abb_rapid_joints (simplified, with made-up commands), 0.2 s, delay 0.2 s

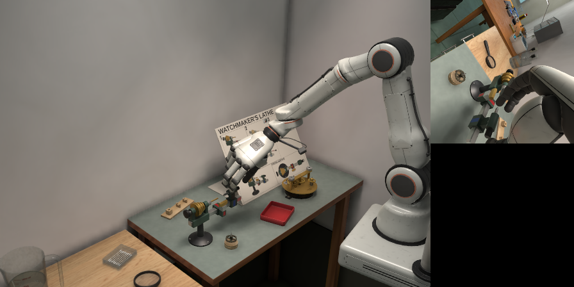R joints 7 13 122 -96 -52 43, 603 88 168, 43 3 -90, 12 99 9, 63, tips 21 25 176, 34 109 178, 9 109 178, -14 57 93, -31 55 84. Torso joints 517. Camera -179 1292 978, 54 -73 -42, -81 -59 0
MoveAbsJ [7.1,13.1,121.6,-95.9,-52.2,42.9], v10, fine, tool0;
g_MoveTo 63.2;
Set_thumb [20.7,24.5,176.1];
Set_index [34.2,109.2,177.7];
Set_middle [9.0,109.0,177.8];
Set_ring [-13.9,57.3,93.4];
Set_little [-30.6,55.4,84.1];
Set_torso [516.7];

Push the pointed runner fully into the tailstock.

MoveAbsJ [7.7,4.7,123.7,-101.0,-55.7,52.3], v200, fine, tool0;
g_MoveTo 63.4;
Set_thumb [20.8,24.7,176.1];
Set_index [34.1,109.3,177.7];
Set_middle [8.9,109.0,177.8];
Set_ring [-13.9,57.4,93.6];
Set_little [-29.9,55.5,83.3];
